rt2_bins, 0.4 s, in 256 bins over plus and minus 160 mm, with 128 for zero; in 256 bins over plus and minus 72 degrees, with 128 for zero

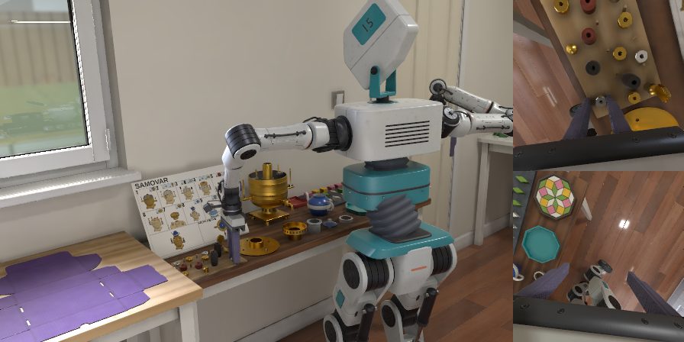R 220 -360 299, 0 0 -100, -85 -53 0, 128. L 191 514 23, 0 0 -100, 100 1 0, 34. Base. Camera -1276 957 730, 91 -33 -25, -35 -93 -4

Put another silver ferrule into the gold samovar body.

0 128 128 128 128 128 128 0 128 128 128 128 128 128 249 128 128 128
